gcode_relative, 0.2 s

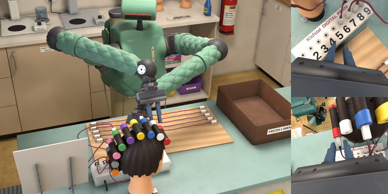R 961 -326 298, 57 -6 -82, -10 -99 0, 23. L 824 -366 102, 36 -43 -83, -85 -51 -10, 23. Base. Camera 2146 -909 1210, -78 35 -52, 41 91 0

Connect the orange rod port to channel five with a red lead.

T1 G91 G1 X-28.5 Y-3.5 Z15.6 A0.1 B0.0 C-1.5 S22.7
T2 G91 G1 X-16.9 Y26.1 Z2.8 A7.0 B2.1 C-2.8 S22.7
M100 (base) -0.2 0.0 0.0
